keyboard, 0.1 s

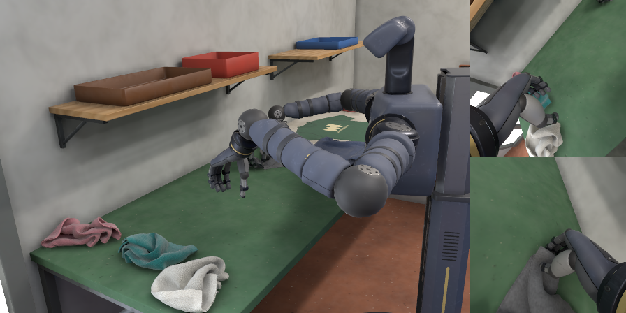R 63 630 1747, 2 100 1, -93 3 -37, 16, tips 15 30 124, 21 62 125, 4 61 125, -13 62 122, -28 63 109. L -26 454 1078, 0 100 0, 63 0 -77, 52, tips 15 -13 124, 21 -80 125, 4 -80 125, -13 -81 122, -27 -83 109. Base. Camera 647, -2 32 95, 100 5 0

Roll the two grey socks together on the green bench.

R> d2 w1 x7 thumb 0 4 0 index 0 -2 0
